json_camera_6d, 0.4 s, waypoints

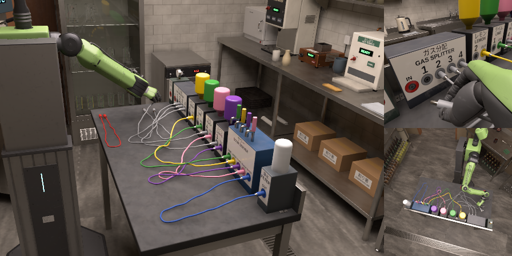R -195 -159 2113, 37 48 80, 85 17 -50, 3, tips 15 35 124, 16 61 125, 7 45 62, -10 43 56. Base. Camera 845, 4 -90 -42
{"arm": {"position": [-0.195, -0.159, 2.113], "rotation": [0.378, -0.858, 0.347, 0.851, 0.174, -0.496], "gripper": 0.003, "thumb": [0.015, 0.035, 0.124], "index": [0.016, 0.061, 0.125], "middle": [0.007, 0.045, 0.062], "ring": [-0.010, 0.043, 0.056]}, "base": [0.000, 0.000, 0.000]}

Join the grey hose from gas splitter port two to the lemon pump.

{"arm": {"position": [-0.206, -0.201, 2.087], "rotation": [0.317, -0.895, 0.315, 0.854, 0.125, -0.504], "gripper": 0.000, "thumb": [0.018, 0.053, 0.118], "index": [0.019, 0.044, 0.119], "middle": [0.006, 0.045, 0.063], "ring": [-0.010, 0.043, 0.056]}, "base": [0.000, 0.000, 0.000]}
